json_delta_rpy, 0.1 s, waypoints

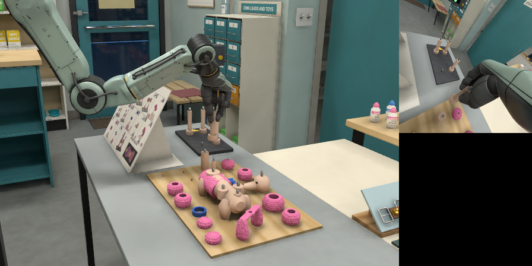R 636 5 956, -1 0 -100, 71 70 -1, 9, tips 19 42 149, 31 71 150, 8 69 150, -14 52 67. Camera 206 -1209 1327, 29 90 -32, 95 -30 0

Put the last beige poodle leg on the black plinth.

{"arm": {"position": {"x": 5.9, "y": 15.3, "z": -3.8}, "rotation": {"roll": 0.1, "pitch": -0.6, "yaw": 5.9}, "grip": 0.00, "thumb": {"thumb_x": 0.4, "thumb_y": 10.3, "thumb_z": -3.3}, "index": {"index_x": -1.0, "index_y": -5.6, "index_z": -1.3}, "middle": {"middle_x": 0.1, "middle_y": -5.1, "middle_z": -2.3}, "ring": {"ring_x": 0.0, "ring_y": 0.0, "ring_z": -0.1}}}
